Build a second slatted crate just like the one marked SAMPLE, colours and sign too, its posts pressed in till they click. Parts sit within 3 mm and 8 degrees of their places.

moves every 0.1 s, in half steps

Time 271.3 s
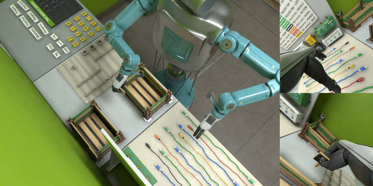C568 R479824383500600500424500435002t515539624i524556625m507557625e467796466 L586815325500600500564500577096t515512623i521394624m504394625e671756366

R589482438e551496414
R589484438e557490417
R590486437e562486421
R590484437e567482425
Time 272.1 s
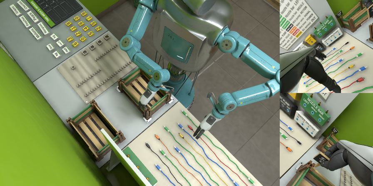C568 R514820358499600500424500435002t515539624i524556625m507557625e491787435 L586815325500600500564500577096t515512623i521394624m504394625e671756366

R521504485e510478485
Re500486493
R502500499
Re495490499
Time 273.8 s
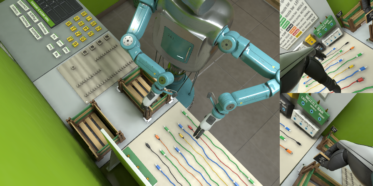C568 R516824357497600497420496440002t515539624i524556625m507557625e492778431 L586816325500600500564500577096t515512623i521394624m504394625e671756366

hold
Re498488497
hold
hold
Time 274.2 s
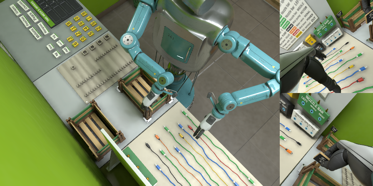C568 R516824357497600497420496440002t515539624i524556625m507557625e492776431 L586815325500600500564500577096t515512623i521394624m504394625e671756366

hold
R498506501
R498514501
R500518500
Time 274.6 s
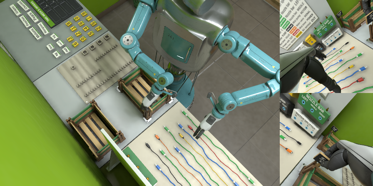C568 R516826357497600498420496440002t515539624i524556625m507557625e492777431 L586815325500600500564500577096t515512623i521394624m504394625e671756366

R500516500t502513495i498493497m499493497
Rt501505499i499497499m500498499
Rt500499500i500501500m500501500
Rt500499500i500501500m500502500
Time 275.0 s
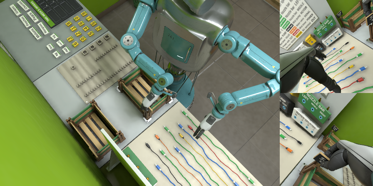C568 R516827357497600498420496440005t515537625i524557626m507558625e492778431 L586815325500600500564500577096t515512623i521394624m504394625e671756366

Rt500499500i500502500m500502500
Rt500498500i500502500m500502500
Rt500494500i500506500m500505500
Ri500505500m500504500
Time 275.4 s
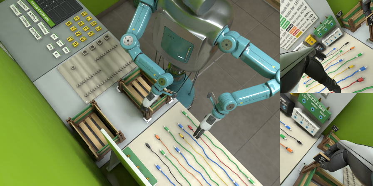C568 R516827357497600498420496440013t515533625i524561625m507562625e492778431 L586815325500600500564500577096t515512623i521394624m504394625e671756366

Rt500496500i500503500m499502500
hold
hold
hold
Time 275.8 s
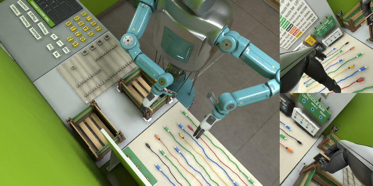C568 R516827357497600498420496440017t515531625i524563625m506563625e492778431 L586815325500600500564500577096t515512623i521394624m504394625e671756366

hold
hold
hold
hold
R500484500t500495500i500505500m500505500
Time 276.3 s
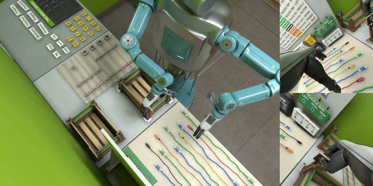C568 R516827357497600498420496440017t515531625i524563625m506563625e492778431 L586815325500600500564500577096t515512623i521394624m504394625e671756366

R503462501t500490500i500511500m500510500
R510438508t500485500i500515500m500515500e492452491
R523424519t500483500i500517500m500517500e492424486
R543430537503502501500t500482500i500517500m500518500e498430489
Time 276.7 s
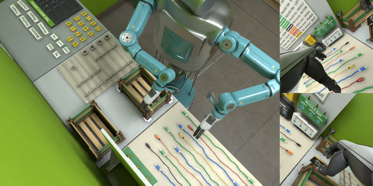C568 R518816359497600497420496440046t515516625i524578626m506578625e490769430 L586815325500600500564500577096t515512623i521394624m504394625e671756366

R559450548t500481500i500518500m500518500e509440488
R553468543t500481500i500518500m500518500e511460491
R535482531t501483498i500516498m500517500e507472496
R518490515i500510498e505478497
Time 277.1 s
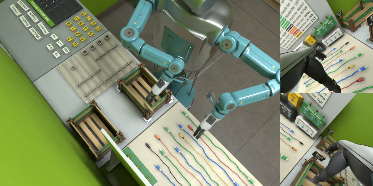C568 R529808368496600498419496441093t515493624i524601626m506601626e492759428 L586815325500600500564500577096t515512623i521394624m504394625e671756366

R506496506500500500500e503482498
R503500501e500490500
hold
hold
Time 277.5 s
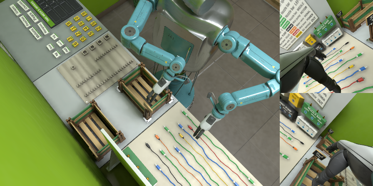C568 R529807369496600498419496441096t516488623i524606624m506606625e492757428 L586816325500600500564500577096t515512623i521394624m504394625e671756366

hold
hold
hold
hold
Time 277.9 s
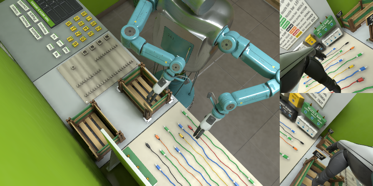C568 R529807369496600498419496441096t516488623i524606624m506606625e492757428 L586815325500600500564500577096t515512623i521394624m504394625e671756366

hold
hold
hold
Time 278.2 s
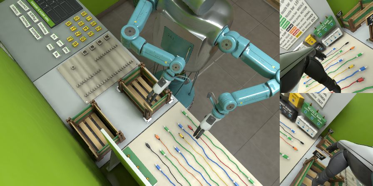C568 R529807369496600498419496441096t516488623i524606624m506606625e492757428 L586815325500600500564500577096t515512623i521394624m504394625e671756366

hold
hold
hold
hold
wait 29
done
